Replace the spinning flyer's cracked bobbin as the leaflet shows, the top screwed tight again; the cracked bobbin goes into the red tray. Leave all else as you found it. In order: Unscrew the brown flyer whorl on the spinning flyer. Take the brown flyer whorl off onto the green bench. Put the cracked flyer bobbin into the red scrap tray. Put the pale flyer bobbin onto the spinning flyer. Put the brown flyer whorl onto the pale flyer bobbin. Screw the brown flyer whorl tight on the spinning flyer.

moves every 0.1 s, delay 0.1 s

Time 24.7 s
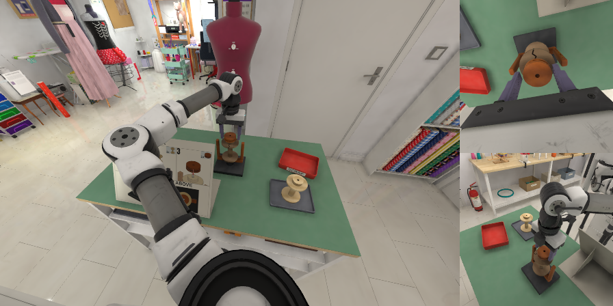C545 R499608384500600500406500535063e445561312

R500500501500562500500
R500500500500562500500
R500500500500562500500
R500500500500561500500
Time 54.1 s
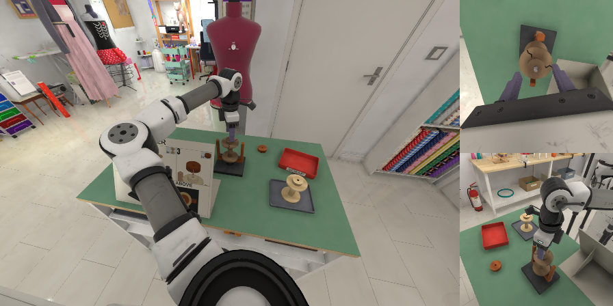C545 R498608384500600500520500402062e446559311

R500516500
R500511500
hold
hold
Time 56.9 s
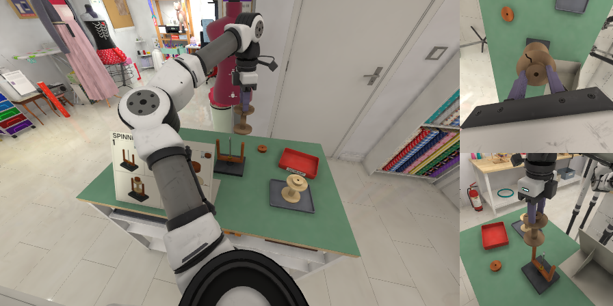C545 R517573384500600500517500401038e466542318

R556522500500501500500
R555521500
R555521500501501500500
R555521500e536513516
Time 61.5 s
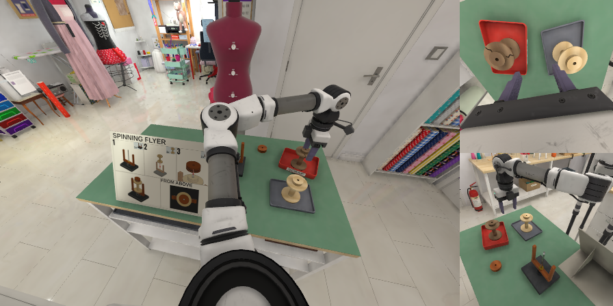C545 R575611357500600501477501403062e487557330

R478498455499512500500
R483504463499510500500
R487510473499508500500
R493513485
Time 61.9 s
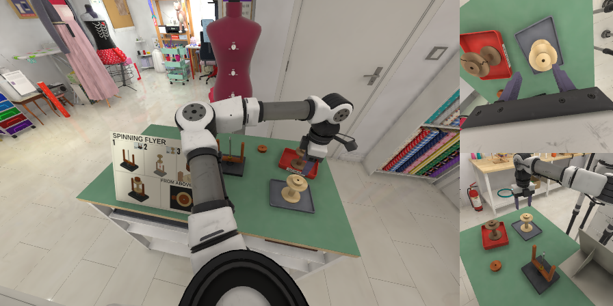C545 R567611341500600501463501407062e477556328

R497513494
R500510499
R500506500
hold
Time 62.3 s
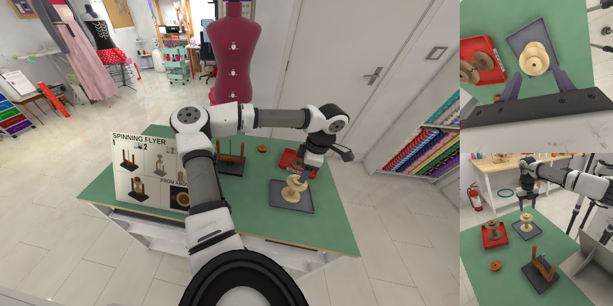C545 R566616338500600500461500408062e476557328

hold
hold
R500512503
R500524506
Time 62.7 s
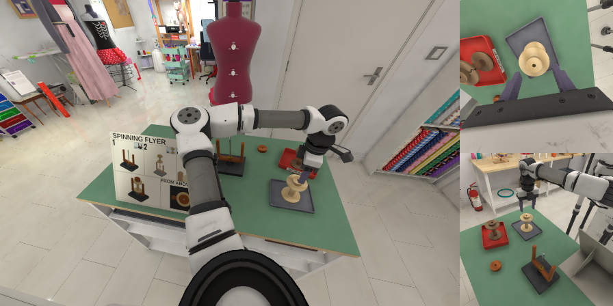C545 R566617339500600500461500408062e476558328

R500529505
R500524502e502516504
R500517500e500510502
R500511500e500506501
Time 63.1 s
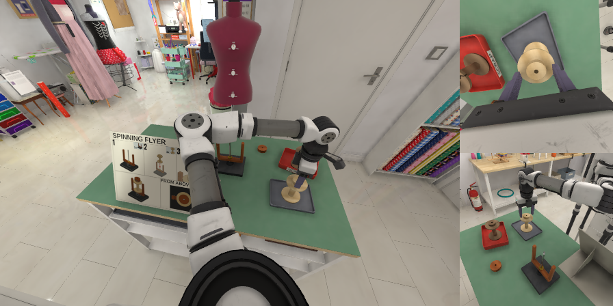C545 R566627340500600500461500408062e476563330

R500505500e499501500
Re501503501
hold
R500500500500500500460
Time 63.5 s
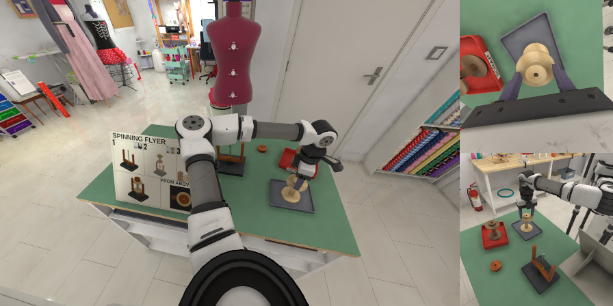C545 R566629340500600500461500408062e476564330

R500500500500500500460
R500500500500500500460
hold
R500500500500500500460
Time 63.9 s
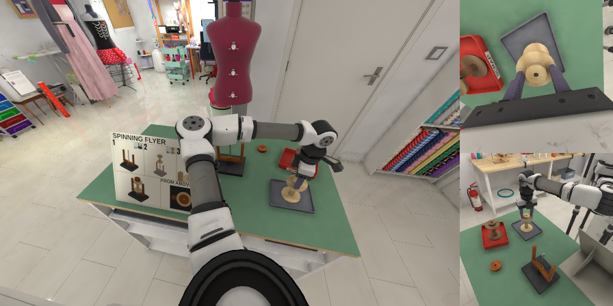C545 R566629340500600500461500408039e476564330

R500500500500500500461
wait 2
R500489501500498500500
R498476501500496500500
R494461504500494500500
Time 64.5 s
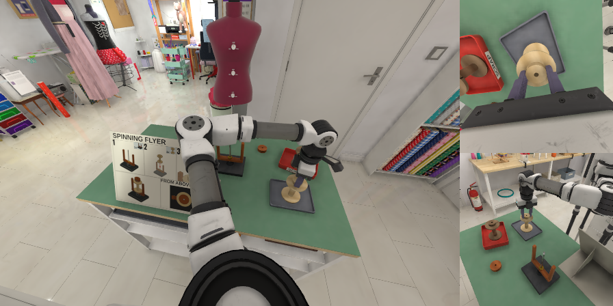C545 R566626340500600500462500407038e476562329

R488453508500492500500
R480452514500492500500
R472455519500491501500
R466461523500491501500
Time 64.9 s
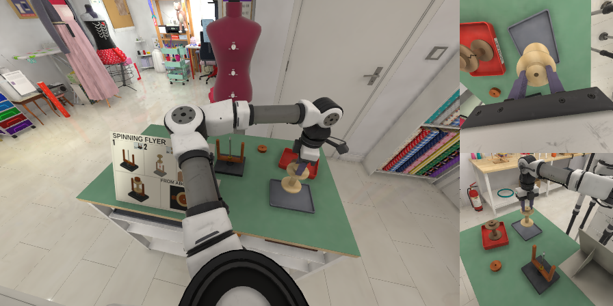C545 R560608344500600500472500404038e470553325

R462466526500491500500
R459470527500492500500e475494485
R458471528500492500500
R458471528500492500500
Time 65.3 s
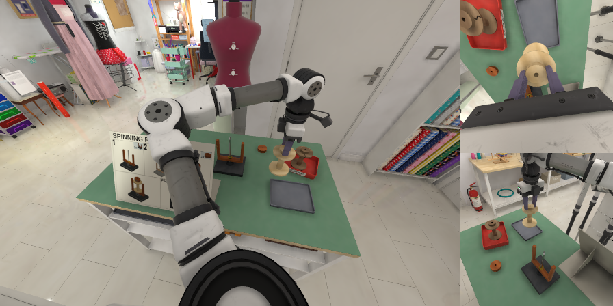C545 R544594354500600500484500401038e461549318

R458471528500491501500
R459471528500491501500
R459471528500491501500
R458471528500491500500
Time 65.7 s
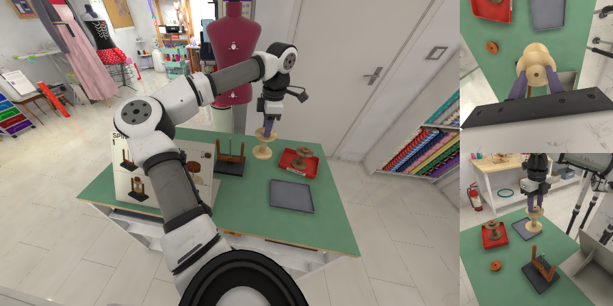C545 R527582365500600499496499400038e456545313

R458471527501491500500
R458472527501492500500
R459475527500492501500
R463486525500491501500e502499501
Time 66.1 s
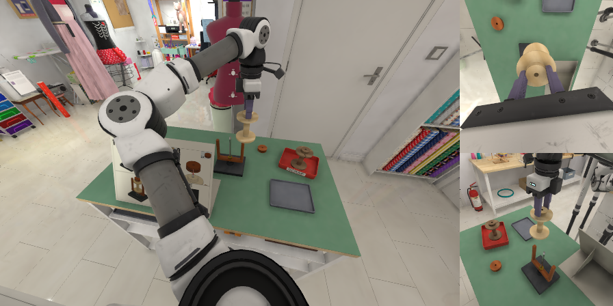C545 R510570376501600500508500400038e455541311

R470501521500491501500
R479517515500493500500
R488526509500495500500
R495525503
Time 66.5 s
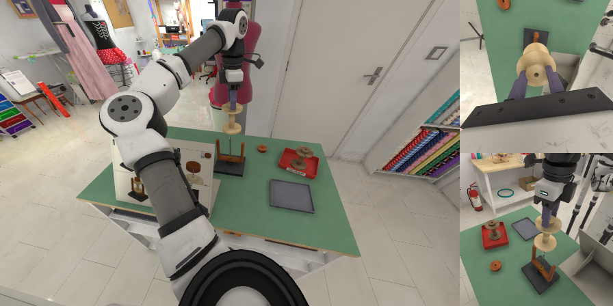C545 R499572384500600499519499402038e454544311

R498518501
R499510500
R500505500
hold
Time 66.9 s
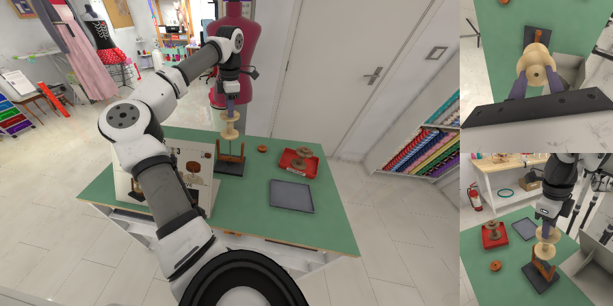C545 R498579384500600500520500402038e452547311

hold
hold
R501502500
R502504500
R501506500
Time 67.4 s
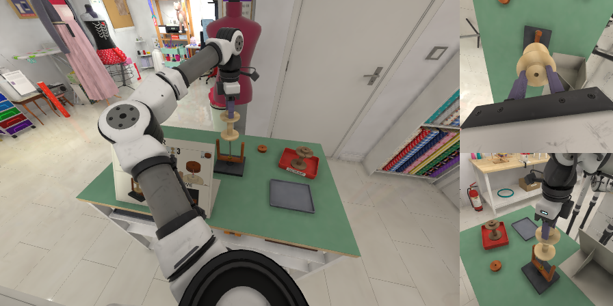C545 R498580384500600500520500402038e452547312

R500505500
R500505499
R500505499
R500504500
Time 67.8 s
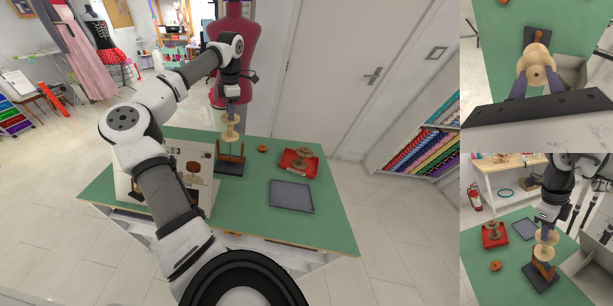C545 R498582384500600500520500402038e451548311

R500503500
hold
hold
hold
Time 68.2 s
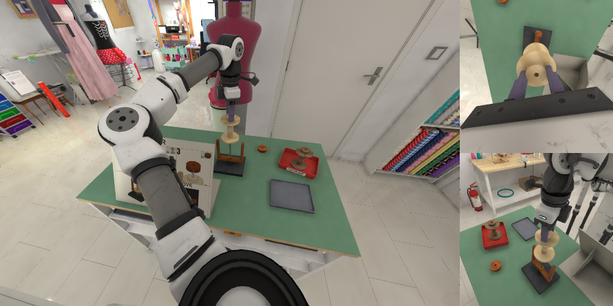C545 R498583384500600500520500402038e451548311

R498503500
R497506500
R499507500
R501505501
R504503501
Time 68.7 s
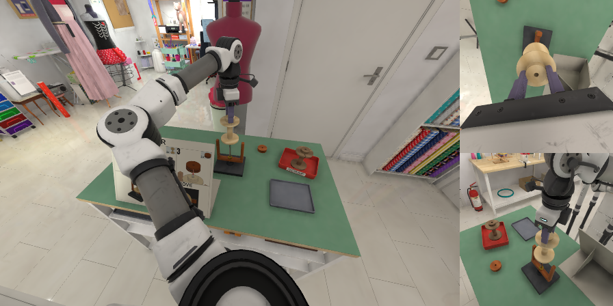C545 R498585384500600500520500402038e450549311

R505503501
R502505501
R499506500
hold
